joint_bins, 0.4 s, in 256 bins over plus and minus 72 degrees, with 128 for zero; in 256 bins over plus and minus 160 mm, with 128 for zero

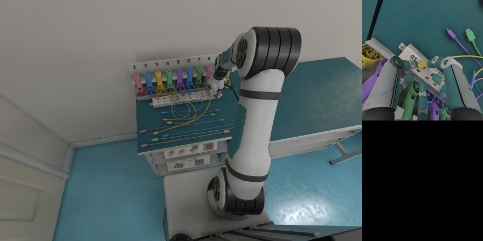R joints 14 31 101 2 34 -97, 646 -137 85, 24 -3 -97, 15 99 0, 45, tips 0 -30 147, 29 -10 146, 18 25 147, -18 25 147, -29 -9 146. Torso joints 622. Base. Head -10 56. Camera 13 174 756, 55 -10 -83, -17 -99 0

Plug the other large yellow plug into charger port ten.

128 122 149 135 91 118 57 128 132 126 124 129 126 125 125 126 131 125 126 132 129 126 128 128 128 128 128 128
